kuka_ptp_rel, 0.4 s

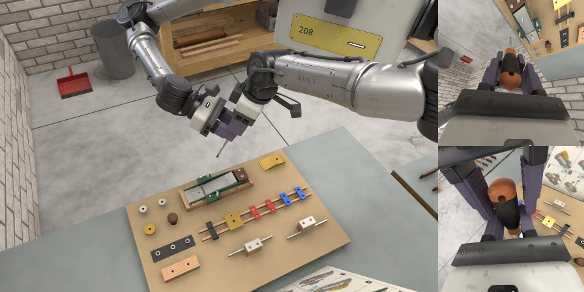R joints 34 61 -60 127 118 -45 -70, 326 -128 242, -17 91 -38, 98 18 0, 31. L joints 102 3 -111 120 76 -53 42, 325 -115 275, 7 -31 -95, 98 18 1, 45. Torso joints 463. Base. Camera 807 115 808, -56 -33 -76, -52 86 0

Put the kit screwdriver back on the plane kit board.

R: PTP_REL {A1 -0.04, A2 -0.03, A3 -0.02, A4 -0.05, A5 -0.01, A6 0.01, A7 -0.06}
R: GRIP(9.6)
L: PTP_REL {A1 0.72, A2 0.11, A3 0.11, A4 0.32, A5 0.61, A6 0.19, A7 0.01}
L: GRIP(51.9)
